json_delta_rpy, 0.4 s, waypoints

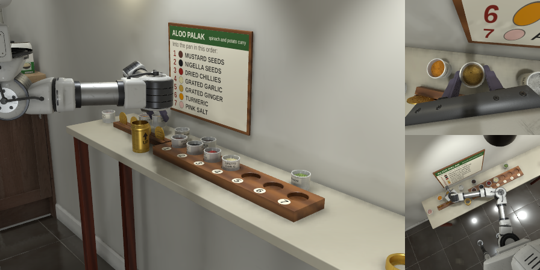R 799 306 56, 51 26 -82, 45 -89 0, 50. Camera 27 -1226 536, 51 81 -31, 85 -53 0

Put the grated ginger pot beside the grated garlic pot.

{"arm": {"position": {"x": -0.8, "y": -60.3, "z": 61.3}, "rotation": {"roll": 0.0, "pitch": -0.3, "yaw": -6.9}, "grip": 0.37}}
